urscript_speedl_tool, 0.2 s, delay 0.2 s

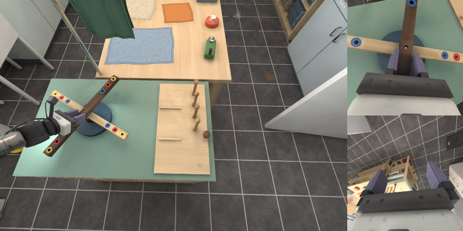R 603 260 -202, 12 99 7, -24 10 -97, 94. L -409 639 283, 39 64 66, 86 0 -51, 30. Base. Head 2 66. Camera 739, 0 91 41, 100 0 0

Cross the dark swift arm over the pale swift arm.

speedl(in_tool([0.000, 0.000, 0.000, 0.00, 0.00, 0.00]), a=5) # right
rq_move(0) # right
speedl(in_tool([-0.020, -0.002, 0.017, 0.00, 0.00, 0.00]), a=5) # left
rq_move(255) # left
set_base([0.000, 0.000, 0.00])
set_head([0.00, 0.00])
